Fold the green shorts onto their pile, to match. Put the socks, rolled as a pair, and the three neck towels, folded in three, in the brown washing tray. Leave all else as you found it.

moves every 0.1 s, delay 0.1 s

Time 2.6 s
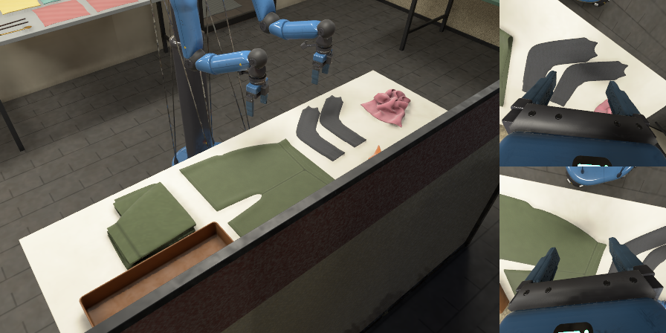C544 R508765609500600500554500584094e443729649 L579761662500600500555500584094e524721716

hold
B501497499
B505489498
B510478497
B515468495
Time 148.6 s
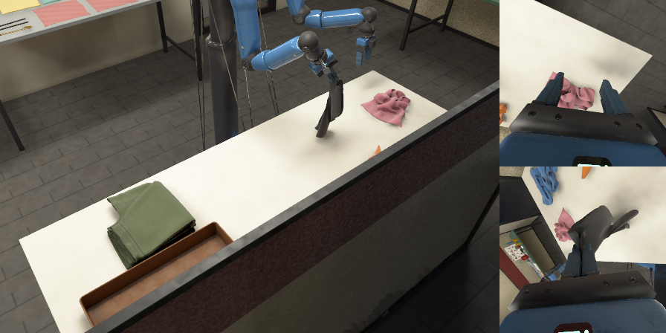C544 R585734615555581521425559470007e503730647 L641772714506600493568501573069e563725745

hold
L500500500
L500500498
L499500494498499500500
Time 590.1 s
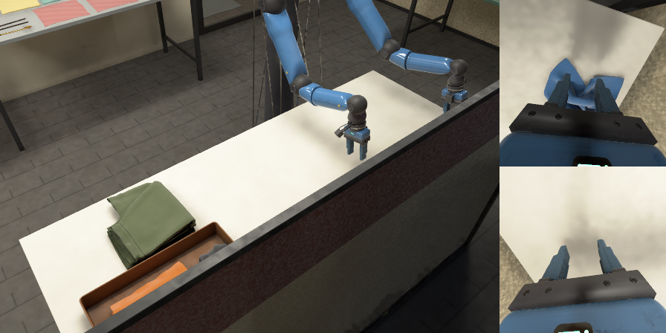C544 R609795568513598484439520577054e556756640 L729795633514597482560477424046e663746697

L498503504502487504500
L499503505503486505500
L499503505503484505500
L498504505503483505500
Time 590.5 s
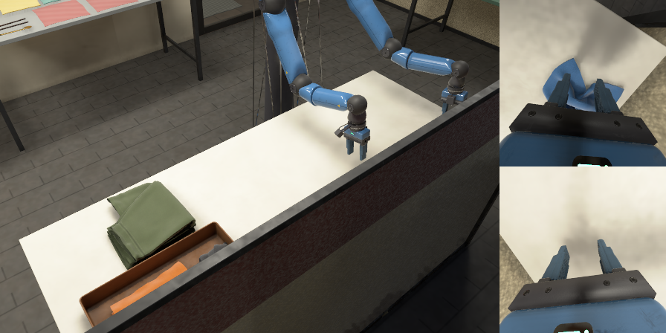C544 R609795568513598484439520577054e556756640 L729797634511599488576484437046e664744696

L497504505503482505500
L497504505504483505500
L497503505504484505500
L497502504503485505500
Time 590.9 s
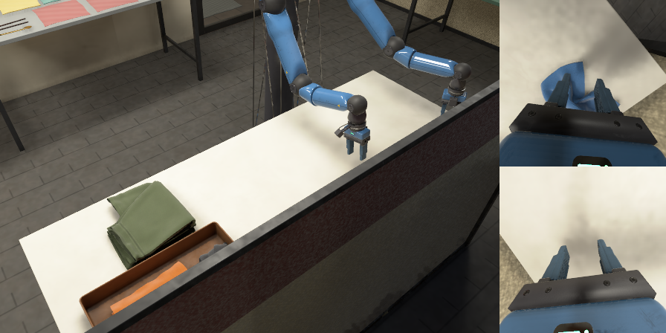C544 R609795568513598484439520577054e556756640 L728799636505600496591494458046e666741694

L498503504502486505500
L499502503502488504500
L498502503502491503500
L499501502501495501500
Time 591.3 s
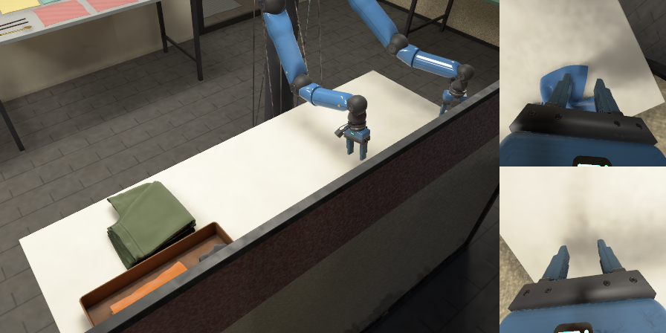C544 R609795568513598484439520577054e556756640 L727800638499600500597501477046e668737692

hold
hold
hold
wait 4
L500506500
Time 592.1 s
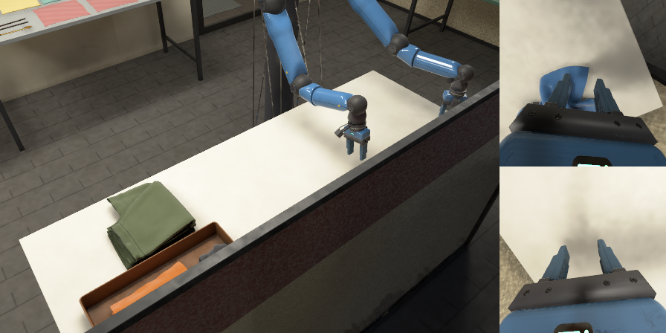C544 R609795568513598484439520577054e556756640 L727800638498600500598502480046e669736692

L499512499
L498517500
L499519500
L500518500
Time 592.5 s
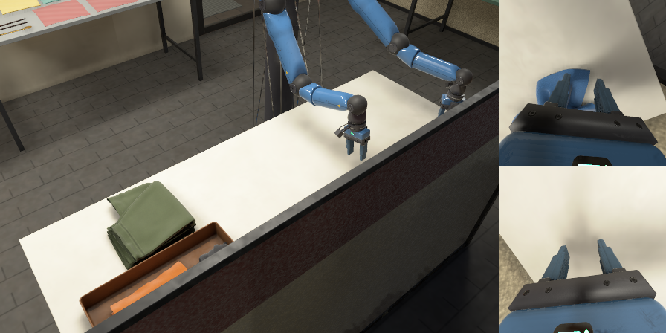C544 R609795568513598484439520577054e556756640 L726806638498600501598502480046e669736692

L500513500
L500507500
hold
hold
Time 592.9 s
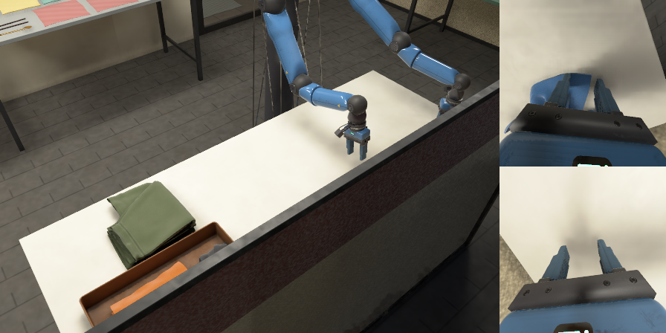C544 R609795568513598484439520577054e556756640 L726811638498600500598502480046e670733691

hold
L499501501500500501496
L498501501500500501491
L497501501
L497501501500500500495
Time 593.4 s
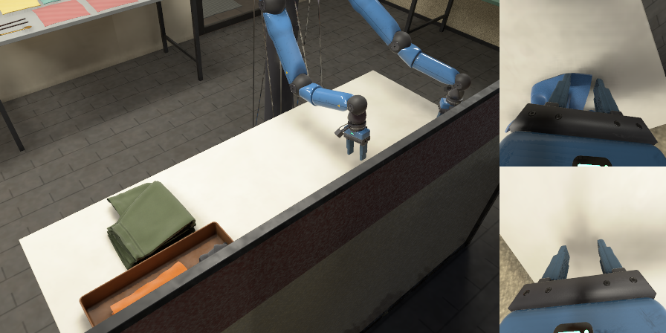C544 R609795568513598484439520577054e556756640 L726811638497600500598503480038e670733691

L497501501
L497501501500500500496
L497501500
L497501500500500500495
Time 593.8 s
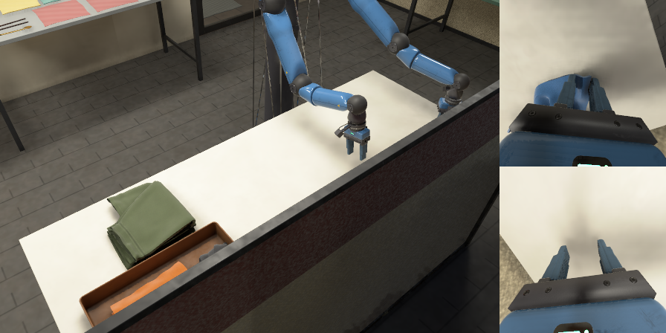C544 R609795568513598484439520577054e556756640 L725811638497600500598503480029e669735692

L497501501
L497501501500500500496
L497501501
L498501501501500501496
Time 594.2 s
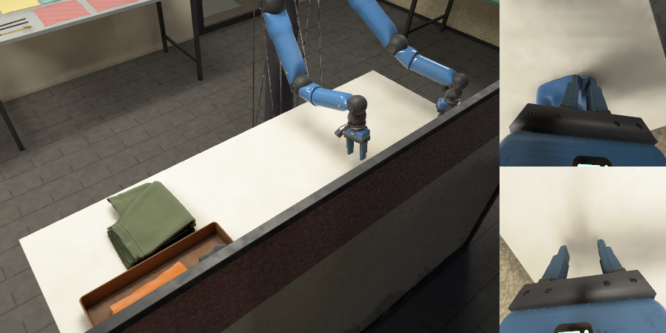C544 R609795568513598484439520577054e556756640 L724811639497600500598503480019e668737692

L497501501
L497501501500500501492
L497501501500500501492
L498501501
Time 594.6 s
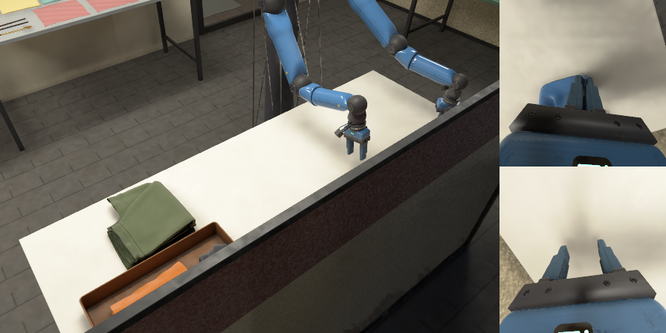C544 R609795568513598484439520577054e556756640 L722811639496600501598504480006e668738692

hold
hold
hold
R501497502501500498497 L498495499499501499500
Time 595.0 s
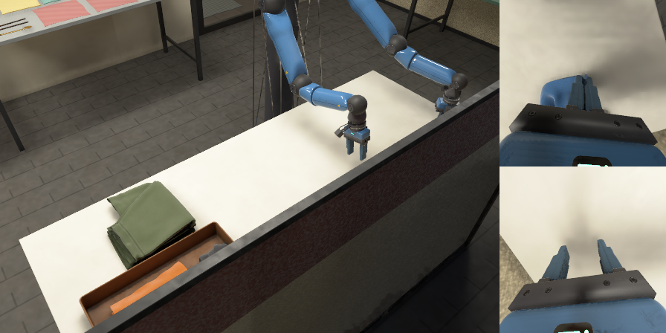C544 R609795568513598484439520577054e556756640 L722811639495600501598505480006e667738692

R501494504503500496495 L497488498498501498500
R500492505504501495500 L497483497497501497500
R500491506504501494497 L497480496497501497500
R500490507505501493500 L496478496497502497500
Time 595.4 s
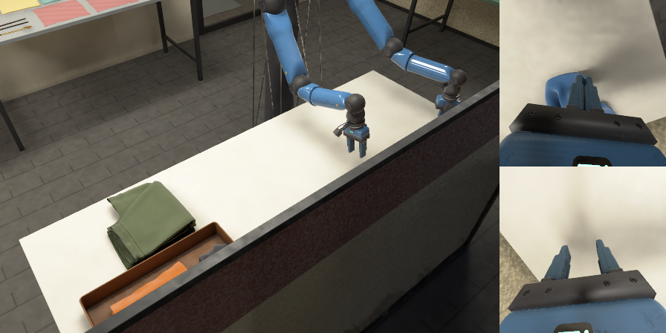C544 R610793570519598488441521578046e555757640 L721806638499600497598501478006e664742694

R501490507506501493496 L495476495497502496500
R501489508506501492500 L495475494496502495500
R501488508506501491500 L495473494496502495500
R501487509506501491500 L494471495495503495500
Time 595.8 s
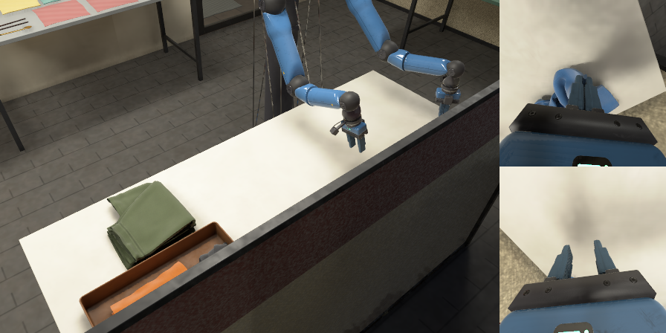C544 R610788573530595496445521581042e552757640 L719795635505600492597493476006e660747696

R501486510507501491500 L494470494494504494500
R500485510507501490500 L493469493493506492500
R501484510507501489497 L492467492493507491500
R501484510508501489500 L490466493493507491500
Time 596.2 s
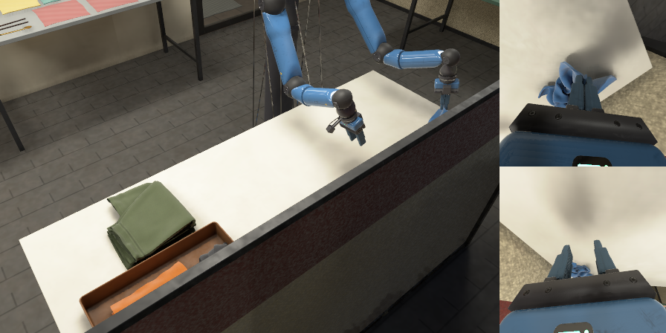C544 R611782578544590505449520584042e549758639 L716781632515597482593480470006e656751698

R501483511508501489500 L490464493492507491500
R501483511508501489500 L489464493492508491500
R501482511509501489500 L489463492492508491500
R501482511509501488500 L489462493492507490500
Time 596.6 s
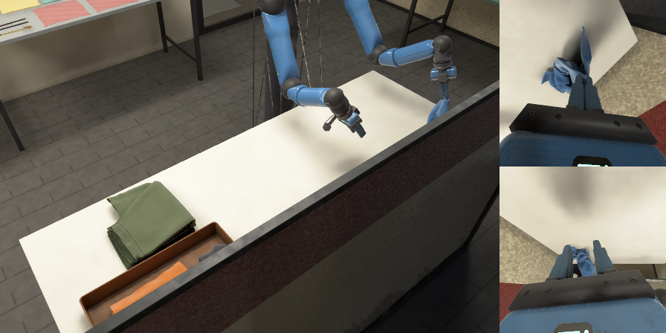C544 R611774582558580514454518587039e546760640 L711765629525591468585463463006e652754699

R501482511508501488500 L488462493492507489500
R500482510508501489500 L487463493492508488500
R500482510508501489500 L487462493492508487500
R500482511508501489500 L486462494492507487500
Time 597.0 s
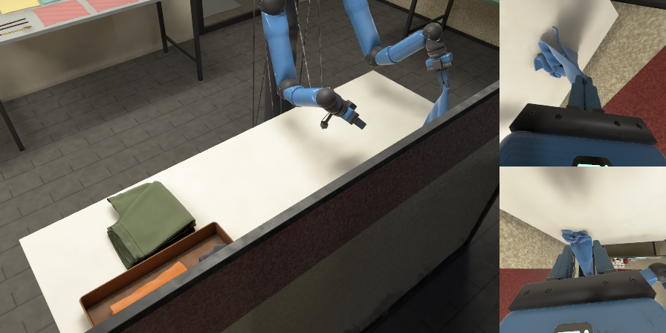C544 R612766587571567522458515590039e542761640 L706749626536581454573445460006e649755699

R500482510508501489500 L486463495493507487500
R501482509508501489500 L486464495493507487500
R500483509508501489500 L486464495493506487500
R500484509507501490500 L486465497493505488500
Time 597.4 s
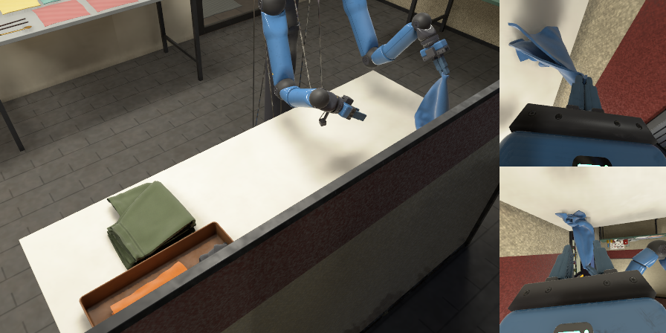C544 R612759591581551528462510592039e539762642 L700732624545567441556427460006e646756698

R500485509506501491500 L486466498494505489500
R500486508506501491500 L487467498495504490500
R500487507506501491500 L487469498495503491500
R500487506506501492500 L488471499495502492500
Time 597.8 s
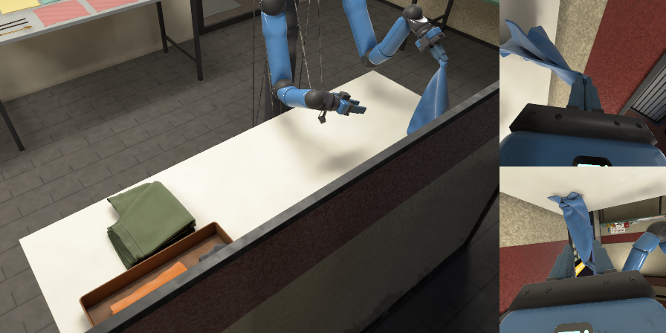C544 R612752595588536531465507593039e537764645 L694718623551554433540416463006e643756696

R499487506505501493500 L488472500496502493500
R499489506505500493500 L489473501496501493500
R500490506505500494500 L489476500496501494500
R500491505504501495500 L490478500497502494500
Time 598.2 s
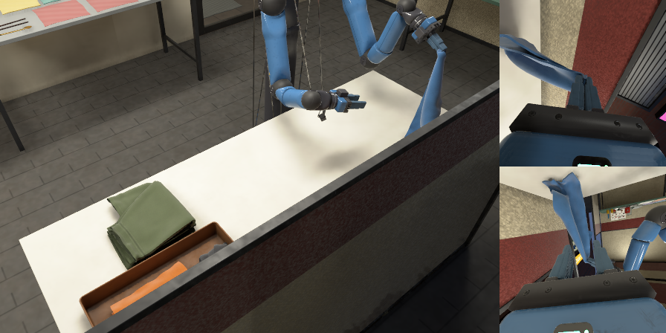C544 R612747597592524532466503594039e536766648 L689706623555544429530410468006e642754692

R500491504503501495500 L491480501497502494500
R500492504503500495500 L492482501497501495500
R499494504503500496500 L493485501497501496500
R499497502 L496491501
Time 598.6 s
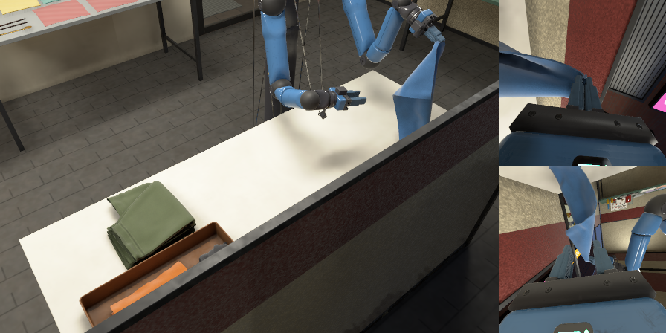C544 R612744599593516532467500594039e535767649 L685697623556536426522407472006e641752689

R500498500
R500499500500500499500
hold
R500500500
